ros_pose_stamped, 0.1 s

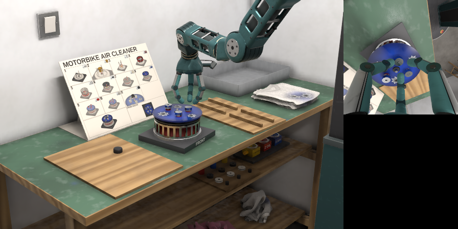R 548 -126 947, -10 14 -98, -53 83 17, 35, tips 0 -25 153, 23 13 152, -22 13 152. Base. Camera -537 1197 1541, 62 -70 -36, -75 -66 0
pose: {position: {x: 0.5478, y: -0.1258, z: 0.9472}, orientation: {x: 0.278, y: -0.957, z: -0.083, w: 0.026}}
gripper: {position: 0.0347}
thumb: {thumb_x: 0.0000, thumb_y: -0.0253, thumb_z: 0.1528}
index: {index_x: 0.0226, index_y: 0.0130, index_z: 0.1524}
middle: {middle_x: -0.0221, middle_y: 0.0128, middle_z: 0.1521}
base: {forward: 0.0000, left: 0.0000, turn_left: 0.000}

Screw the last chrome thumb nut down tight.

pose: {position: {x: 0.5477, y: -0.1256, z: 0.9472}, orientation: {x: 0.277, y: -0.957, z: -0.083, w: 0.026}}
gripper: {position: 0.0356}
thumb: {thumb_x: 0.0000, thumb_y: -0.0254, thumb_z: 0.1528}
index: {index_x: 0.0230, index_y: 0.0139, index_z: 0.1523}
middle: {middle_x: -0.0222, middle_y: 0.0133, middle_z: 0.1522}
base: {forward: 0.0023, left: 0.0000, turn_left: 0.000}
